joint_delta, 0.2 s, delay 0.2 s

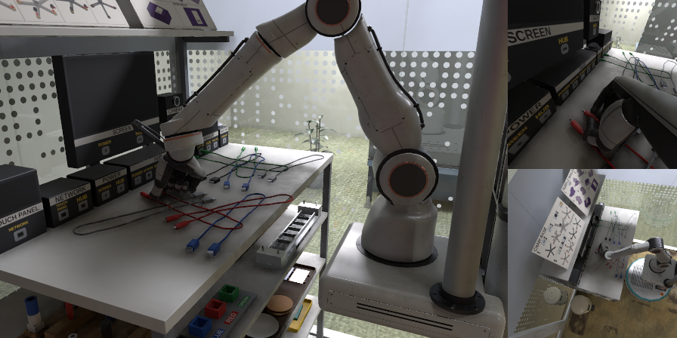R joints -13 20 114 -81 51 143, 692 -5 -2, 50 6 -87, 12 -99 0, 1, tips 25 49 155, 26 81 157, 9 61 105, -14 57 94, -31 55 85. Torso joints 442. Base. Camera 2 884 415, 39 -87 -30, -91 -41 -1

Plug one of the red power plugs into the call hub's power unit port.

R500505501496500506499t501515493i503486492m500500495r500500495l501501496 B500500500
